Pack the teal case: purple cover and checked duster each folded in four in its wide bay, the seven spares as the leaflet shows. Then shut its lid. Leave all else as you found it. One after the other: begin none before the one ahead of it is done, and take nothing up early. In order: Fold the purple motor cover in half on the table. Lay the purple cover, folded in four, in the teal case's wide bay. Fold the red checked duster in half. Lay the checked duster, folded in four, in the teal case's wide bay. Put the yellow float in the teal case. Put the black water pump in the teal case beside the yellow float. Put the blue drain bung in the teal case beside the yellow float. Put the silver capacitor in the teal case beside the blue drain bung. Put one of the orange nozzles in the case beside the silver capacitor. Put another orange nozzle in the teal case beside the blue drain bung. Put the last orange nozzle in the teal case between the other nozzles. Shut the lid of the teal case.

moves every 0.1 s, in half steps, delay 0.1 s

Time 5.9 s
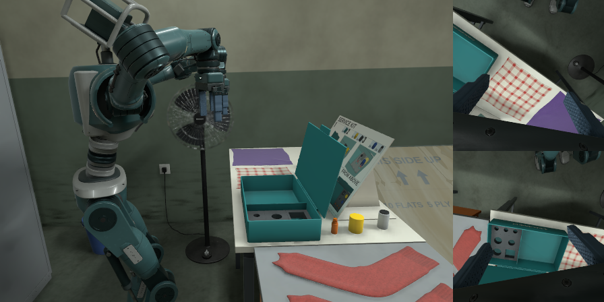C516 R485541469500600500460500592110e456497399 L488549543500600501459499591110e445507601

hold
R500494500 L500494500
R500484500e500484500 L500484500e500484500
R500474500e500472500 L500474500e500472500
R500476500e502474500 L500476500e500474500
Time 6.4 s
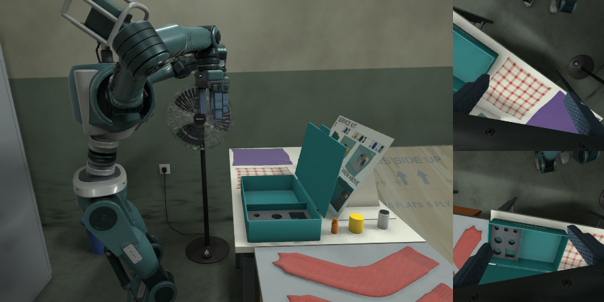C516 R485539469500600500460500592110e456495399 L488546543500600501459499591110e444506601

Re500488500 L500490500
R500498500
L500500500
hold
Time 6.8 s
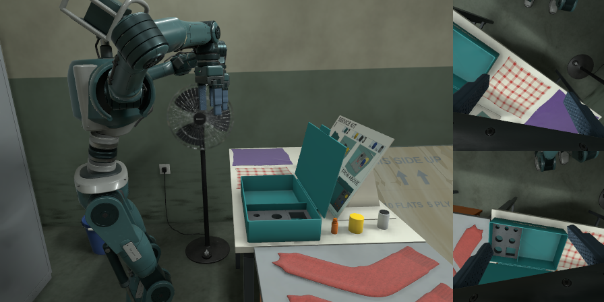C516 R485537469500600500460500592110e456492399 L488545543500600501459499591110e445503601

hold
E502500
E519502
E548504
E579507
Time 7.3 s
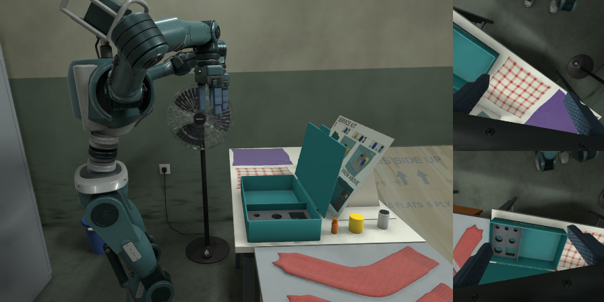C516 R485537469500600500460500592110e456492399 L488544543500600501459499591110e445503601

E597509
E594509
E569507
hold
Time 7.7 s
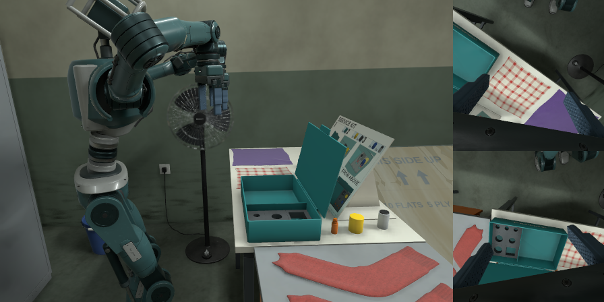C516 R485537469500600500460500592110e456492399 L488544543500600501459499591110e445503601

hold
hold
hold
hold
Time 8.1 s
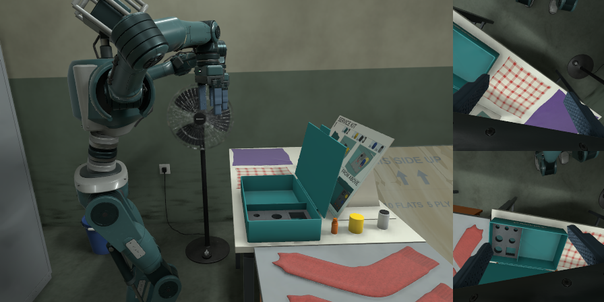C516 R485537469500600500460500592110e456492399 L488544543500600501459499591110e445503601

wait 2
B503500502
B512500506
B525501512
B538502518
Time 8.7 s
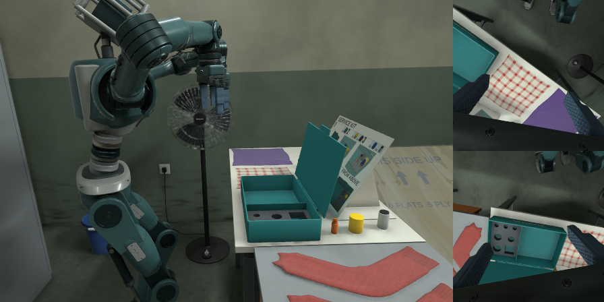C516 R487536471501600501459500591110e458492401 L490544545500600501458499591110e446503603

B548503524
B556503527
B561504530
B564504532
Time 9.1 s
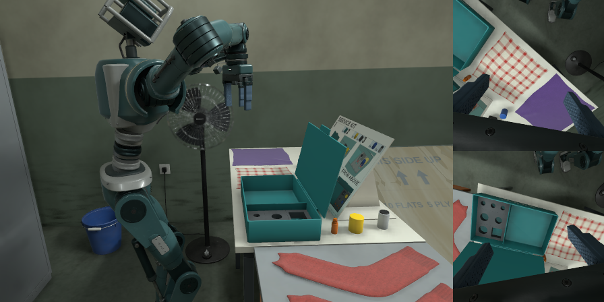C516 R509537488500600500453500588110e483492414 L506544562500600501452499588110e456503615

B565504533
B563503531
B559503529
B552503526
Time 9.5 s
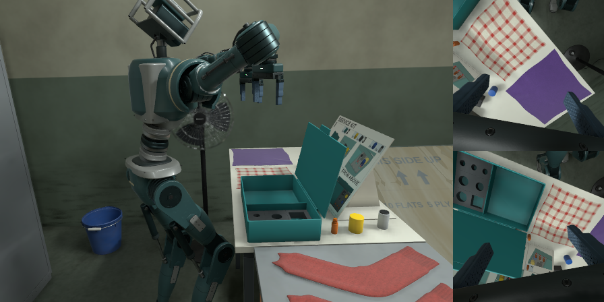C516 R535537513500600500444500583110e515492437 L525544586500600501444499583110e470503634

B542503521
B531502515
B519501509
hold
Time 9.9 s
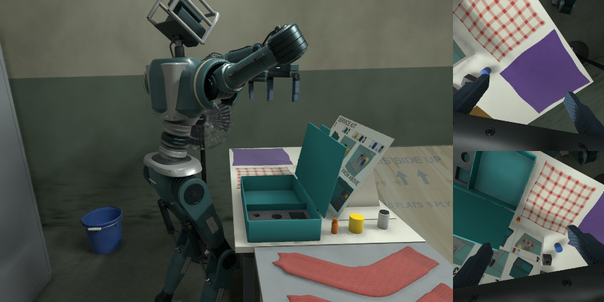C516 R550537530500600500440500580110e537492454 L536544602500600501439499579110e479503648

hold
hold
hold
hold
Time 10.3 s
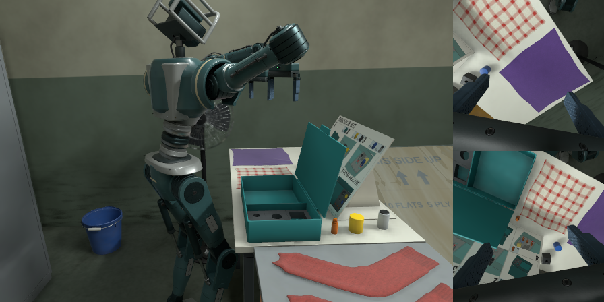C516 R550537530500600500440500580110e538492456 L535544602500600501439499579110e480503649

hold
hold
R498502499499504502497 L498500506500500500495
R492508497498526509500 L493504545496504502500
R486514495497552518495 L487506586494510505494
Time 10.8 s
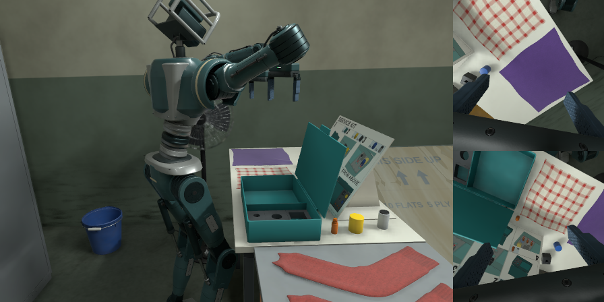C516 R550537530500600500440500580110e539492456 L536544603500600501439499579108e480503650

R484516495495564519500 L480508605492512504494
R485516496495566519497 L475508605492512504494
R484514498494566521500 L471510604492510504495
R487512500494566521500 L469510602493510502494e440514545
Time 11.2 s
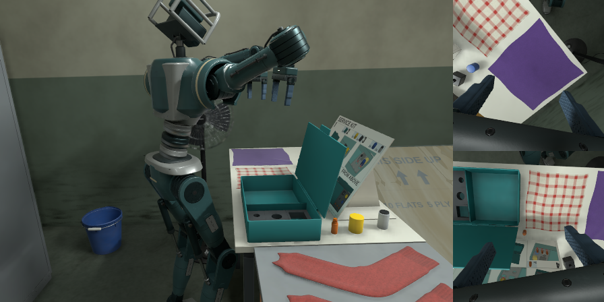C516 R547540529487599501479497598102e539493455 L532546623497600495445502584096e470507661

R490512507498566519500 L467512603494512501494e438510541
R493510512499566517495 L463512600494512501494
R498508516501566518500 L465516594494518501495
R501506521504566518497 L470520585496526499493
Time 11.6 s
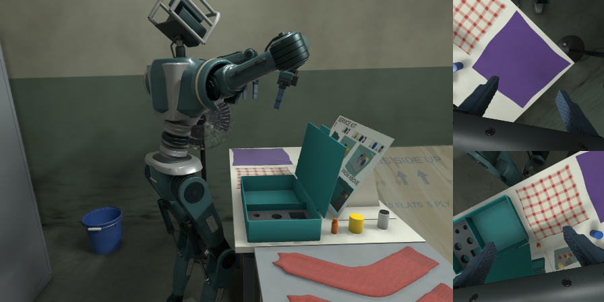C516 R545543530474596509528499596097e538497453 L524548644495599490452506588084e457510669

R502504527507566518500e493524487 L486528565497540498500
R506500532507566518500e490514487 L502532540500556497495
R509496537510564520500e490510490 L520540523502564497500
R512492540514562521495e483502487 L530544513502568497494
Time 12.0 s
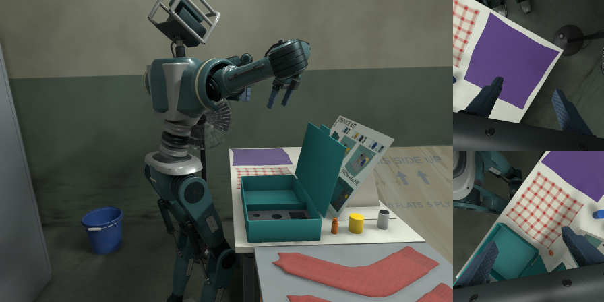C516 R546543535470592527570503571094e537502450 L521554658493599489479509597072e452515672

R514490541519562522500e472488484 L536552510502568497500
R514490541520562523500 L534556511502568497495
R515488539523560525500 L533560513501568496500
R519488537528556529495 L531562512501568496495
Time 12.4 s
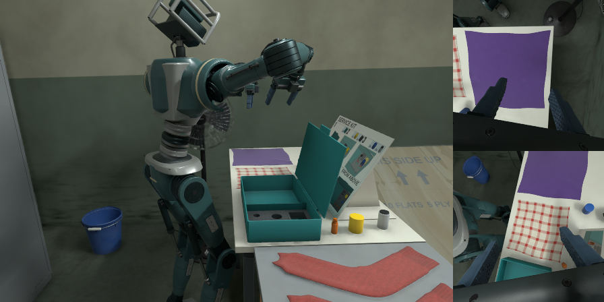C516 R549542544474582551594510533089e532500447 L528564661490599494528508596061e459519669

R522488534531552532500 L530564510499568494500e523518487
R523488533531550532497e482500494 L529564512499566494494e520520487
R524488531532548534500e480502487 L526564515498566493500
R525490529535548537500e483506489 L526566512498566493495
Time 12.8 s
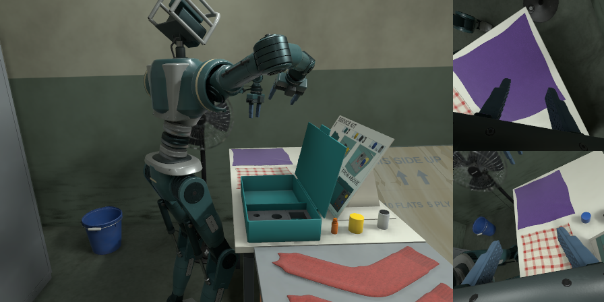C516 R554539551483563576596528498081e526498444 L534578664491600498571508570050e464524666

R528494529535546540500 L523568513499566492500
R531494529534544541495 L524566511500568490495
R528500532532540544500 L520568513500566490500
R528506536529536548500 L519562512502562491500
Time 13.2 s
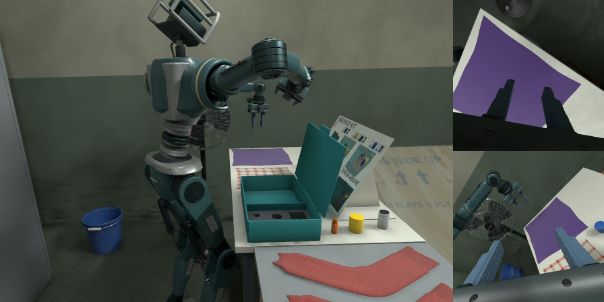C516 R560538556498538592579557478076e524502442 L539592667496600499596504528040e467531663

R527518541525532552500 L512540507502540494500
R522530544522530557495 L506514502500516497500
R510538553515524559500
R501542558509518560500
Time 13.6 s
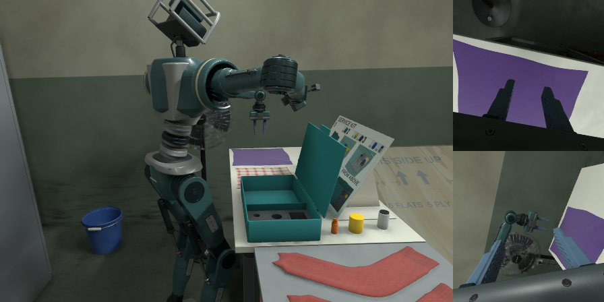C516 R565542565512521597545586476071e532513444 L542601668500600500600500498040e468535662

R498536549504512548500
R497524533501506531500
R496516525500504520500
R495516524498504519497
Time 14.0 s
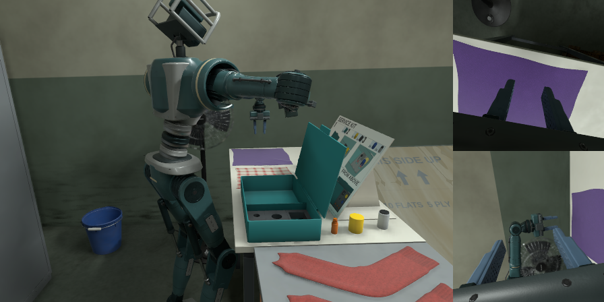C516 R565550575514521597511597477071e541521451 L542601668500600500600500498040e468535662

R495516524497502520500
R497516523497502520500
R497520530495504524500e524520528
R492538547487508540500e539532548
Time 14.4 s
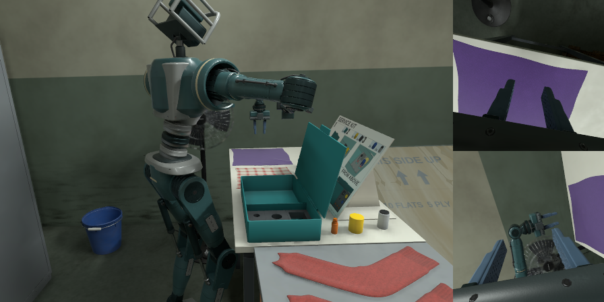C516 R564554580513524596496597476068e546524455 L542601668500600500600500499040e468535662

R488556561477512556495e552534567
R488558561472518557500e553526576
R485558552465520552500e547520576
R484554541462520549500 L498500499
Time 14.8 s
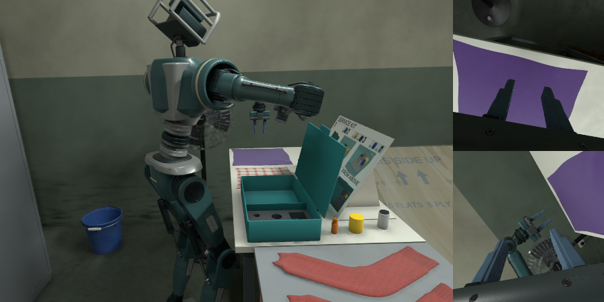C516 R562564591510541591461585466063e556530468 L542601668500600500600500499040e468535662

R484550533460522545495
R483544525461522538500
R481542521460522532500
R481540515460524530500
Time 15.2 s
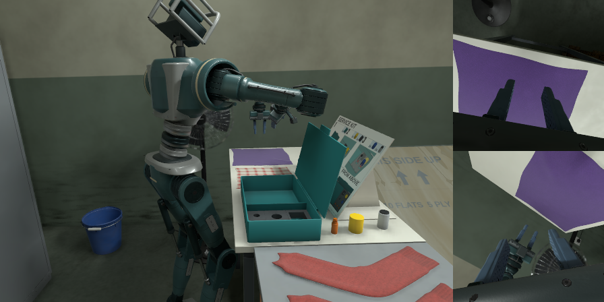C516 R559575599506567574430556455058e563533484 L542601668500600500600500499040e468535662

R480540513461526528495
R479538511462528524500
R477536507464528520497
R476534505465526516500
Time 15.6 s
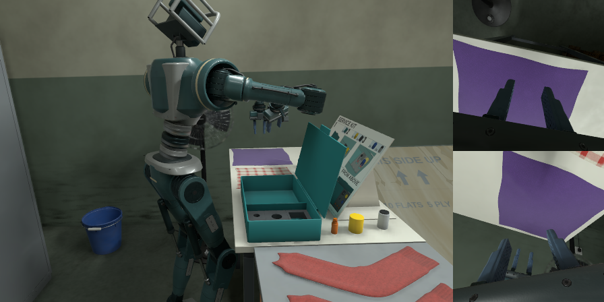C516 R554583602502585552413526459053e567534500 L542601668500600500600500499040e468535662

R478534503467526513500
R478534503470526510500
R477534500471526508495
R477532500472524507500
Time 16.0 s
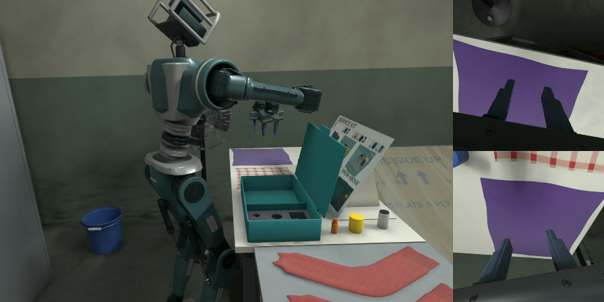C516 R549590603501595530404509474050e568535514 L542601668500600500600500499040e468535662

R478530499475522506500
R478530496476522505500
R479528494480522503495e491502541
R479526494482520501500
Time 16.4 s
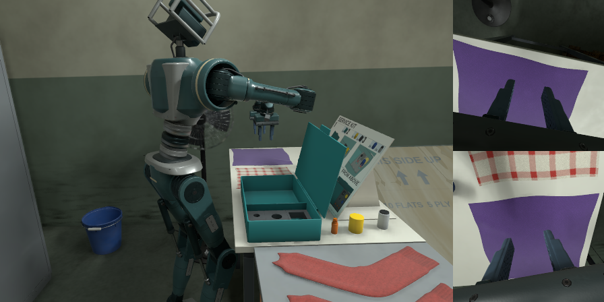C516 R544597602500599511401501490045e566537525 L542601668500600500600500499040e468535662

R484520495484516501500
R490512497490508500500
hold
hold
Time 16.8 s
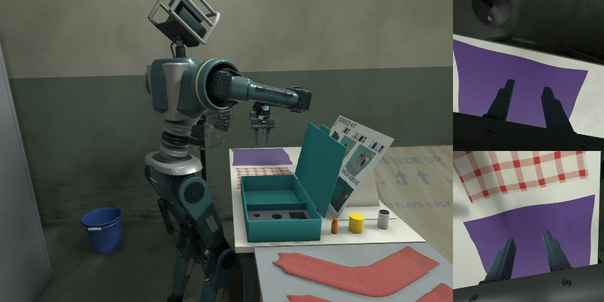C516 R541601601500600500400500501040e564538531 L542601668500600500600500499040e468535662

hold
Re502486504
R500500500e505464506
R500500500499500502500e506446512
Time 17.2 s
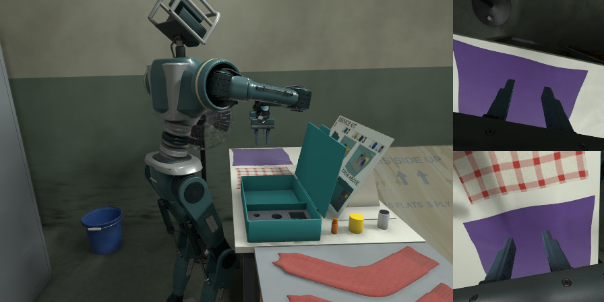C516 R541601601501600500400501501040e564537532 L542601668500600500600500499040e468535662

R498502499e504446511
Re501444516
hold
hold
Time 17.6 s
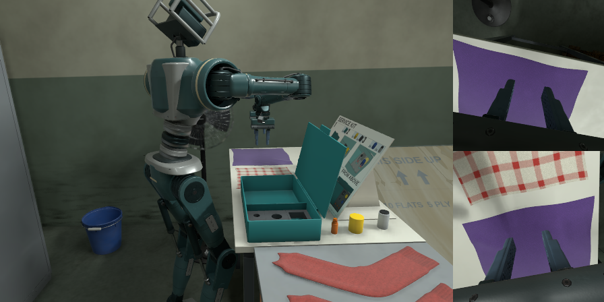C516 R541601602500600500400500501040e565526534 L542601668500600500600500499040e468535662

hold
R501504498e500498500 L500504500
R500528497500498500500e499510502 L494530501500496500500
R500556497500494500500e498522503 L487558500500494500500
R498572496500494500500 L484572501500494500500
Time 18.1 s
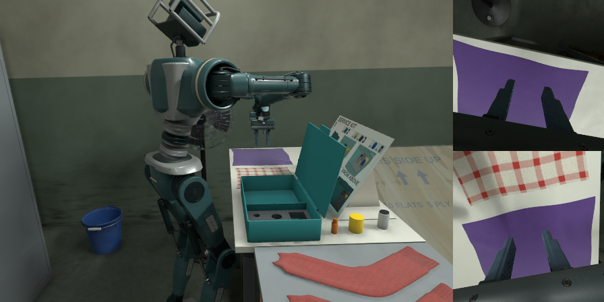C516 R541603601500600500400500501040e565525535 L541603668500600500600500500040e468536662

R500570497501494498500 L484570501500494500500e495528496
R498566499 L487566500500494500500
R498562499500496500500 L490562500
R498554499 L494554501
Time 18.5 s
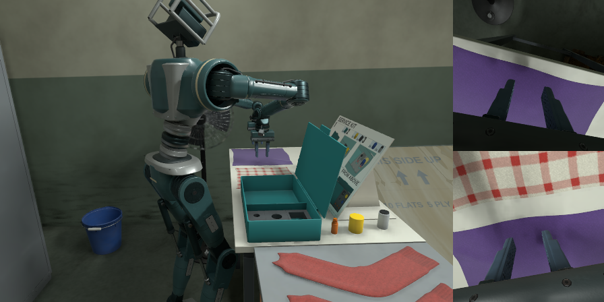C516 R541618600501600500400501496040e564532537 L538618668500600500600500504040e466543661

R500544500 L497544500
R500524500 L500524500
R500510500 L498520499502500501497
L498520499500500500490
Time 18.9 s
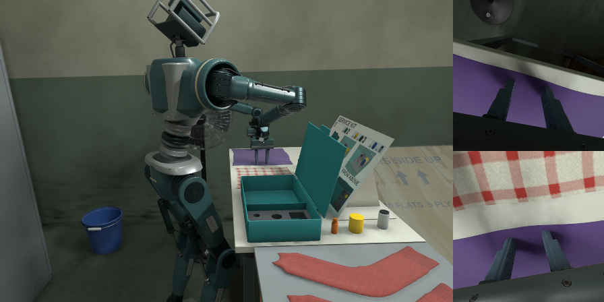C516 R540626600501600500400501495040e562537538 L537625668500600500600500504040e468546658

L498518499498500499500
L497518500498500499509
hold
hold
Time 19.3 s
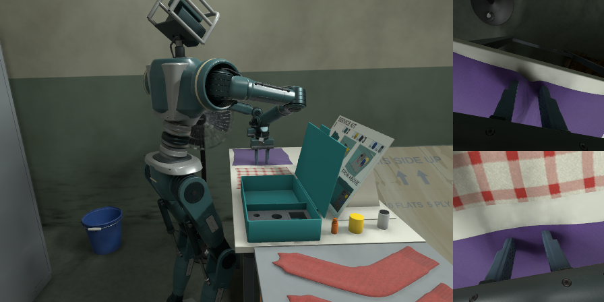C516 R540626600501600500400501495040e562537538 L538625668500600501600500505035e468546658

hold
hold
R501512498
hold
R501514498
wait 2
R500514500500500503494 L496518499499500502494
hold
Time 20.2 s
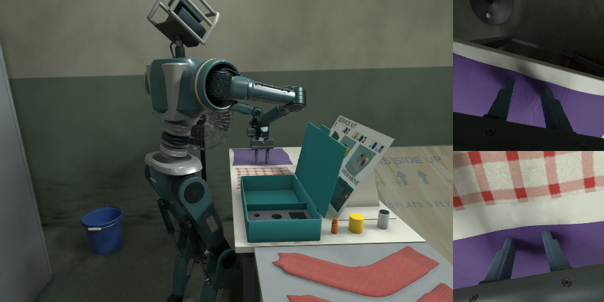C516 R540626600501600500400501495040e562538538 L538625668500600501600500505039e468546658

R501514498499500502494 L499518502498500499494
hold
R500514497500500503494 L497518500498500499494
hold
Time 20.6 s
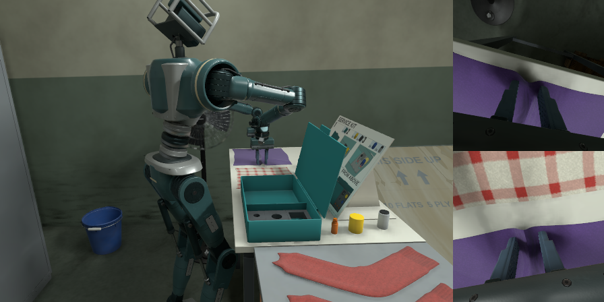C516 R540626600501600500400501495026e562538538 L537625668500600501600500505025e468547658

R500516497499500502494 L500518500500500500494
L500516500
R500516497499500502494 L500516500498500499494
hold
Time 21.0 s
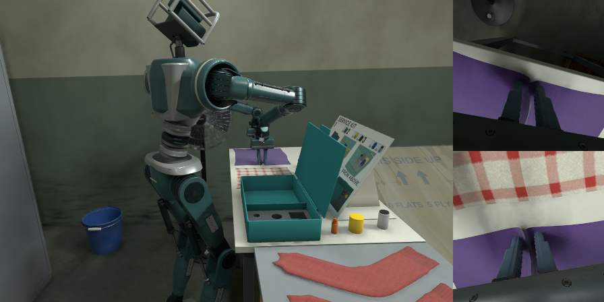C516 R541626600501600501400501495015e562538538 L537625668500600501600500505014e468546658

R500514497499502502495 L500518500497500500495
hold
R500516497499500502497 L498518499500500500497
L498516499
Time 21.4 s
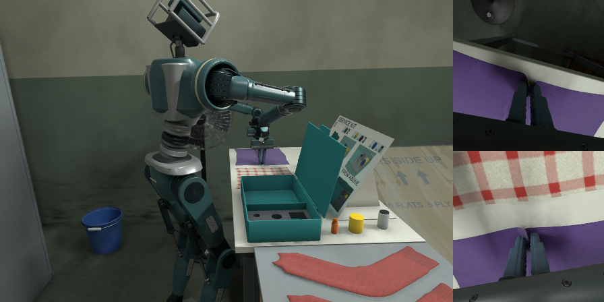C516 R540626601501600501400501495004e562538538 L538625668500600500600500505004e468547658

R500516497499500502497 L497516500499500502497
hold
R500514497 L497518500
R500514497499500502504 L497518500500500500504
R500516497
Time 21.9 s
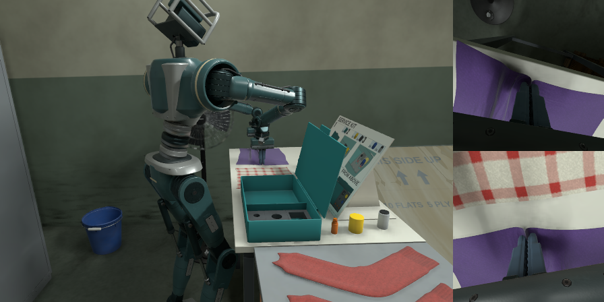C516 R541626601501600501400501495002e562538538 L538625668500600500600500505002e468547658

hold
hold
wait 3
Le504500498
Le510486500
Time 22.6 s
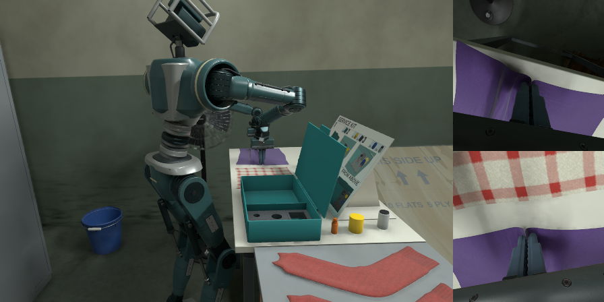C516 R541626601501600500400501495002e562538538 L538625668501600501600499505002e467547658

Le510482500
Le510478500
Le514476498
L497520500499502502500e516476495
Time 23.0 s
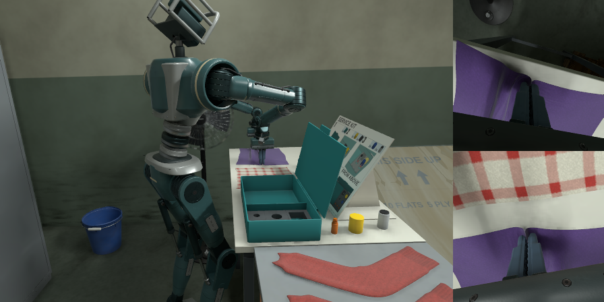C516 R541626601501600500400501495002e562538538 L538625668501600501600499505002e469542659

Le516478492
Le517480491
Le516480489
hold
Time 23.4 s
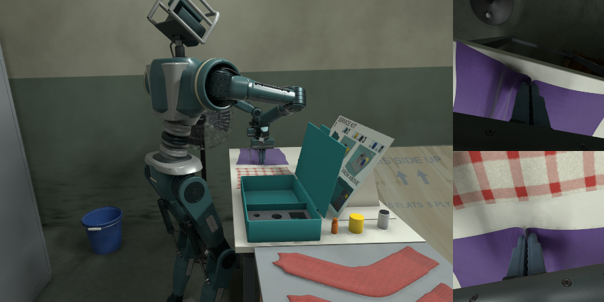C516 R541626601501600500400501495002e562538538 L538625668500600501600500505002e473535658

hold
R500512497 L497516500
R498498499 L497502498499500502500
R498478499498502503500 L497482498498500503500
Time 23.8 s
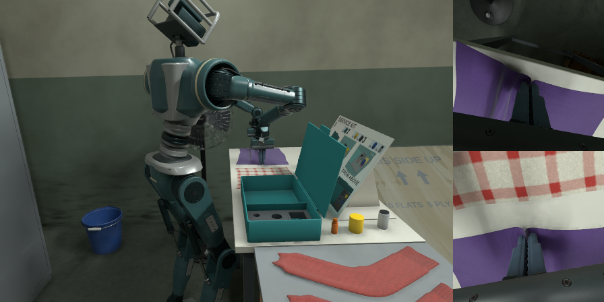C516 R541626600501600500400501495002e562538538 L538625668500600501600500505002e474533657

R497446500 L494450498
R493420500 L494422498
R491414498 L488414499
R488416499e507450498 L486416499
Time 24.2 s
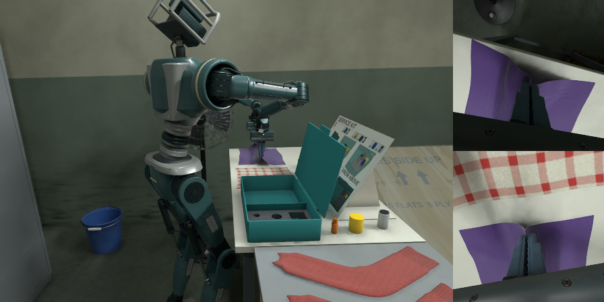C516 R539614601499600500400499496002e564533536 L536613668499600500600501505002e471526661

R478420499 L478418499
R467420497 L468418498
R458426496 L458424498e452442523
R450434497 L448432498e445444523
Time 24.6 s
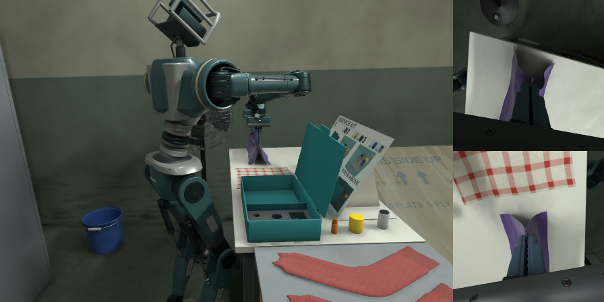C516 R534596601499600500400499496002e565523535 L531596667499600500600501505002e463514666

R442448496 L441448498
R436464494 L437464500
R435480496 L436480499
R435492496 L436490499
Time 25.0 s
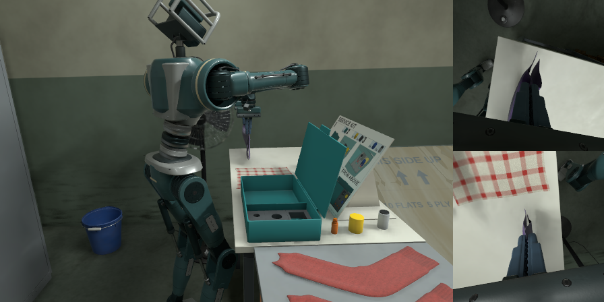C516 R522586600499600500400499496002e564517539 L518585667500600499600500505002e451504671

R435498496e480492540 L434498497
R438500495e481494538 L438500498e439506517
R462500496 L463500499e460512512
R487500497499500502500 L487502500e486506505
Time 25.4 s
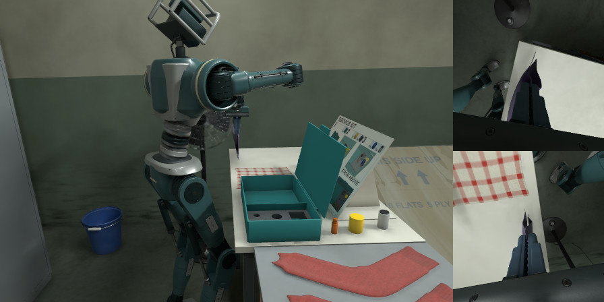C516 R508585600500600500400500496002e560516546 L505584666500600499600501505002e437503675

hold
hold
hold
hold
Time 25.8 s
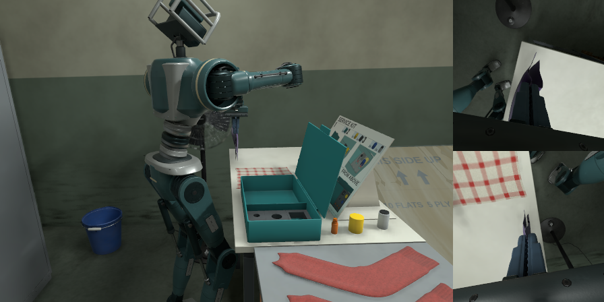C516 R508585600499600500400499496002e560516547 L505585666499600499600501505002e436504676

R500502500
hold
hold
hold
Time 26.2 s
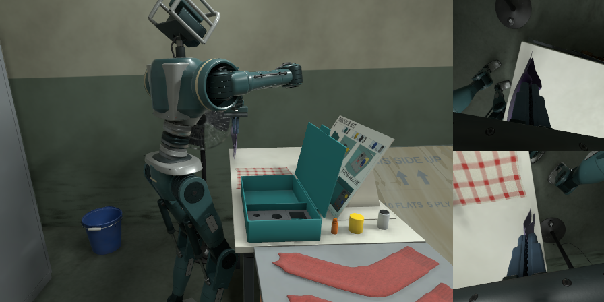C516 R508585600499600500400499496002e560516547 L505585666499600499600501505002e436504676

hold
hold
hold
hold
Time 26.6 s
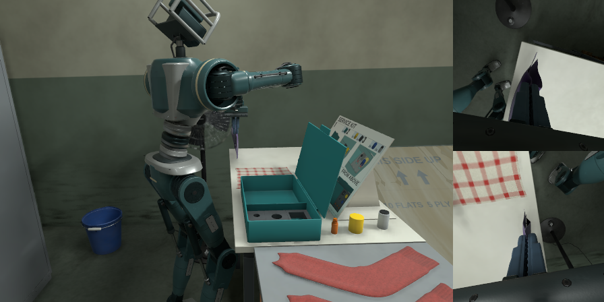C516 R508585600499600500400499496002e560516547 L505585666499600499600501505002e436504676

hold
hold
hold
hold
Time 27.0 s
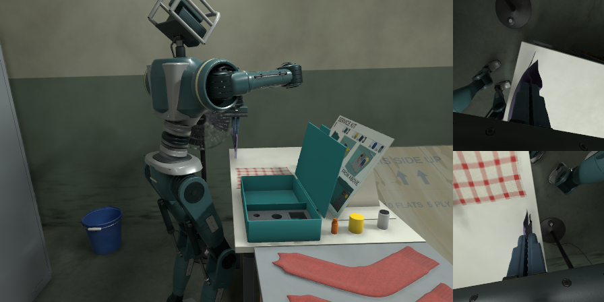C516 R508585600499600500400499496002e560516547 L505585666499600499600501505002e436504676

hold
hold
hold
hold
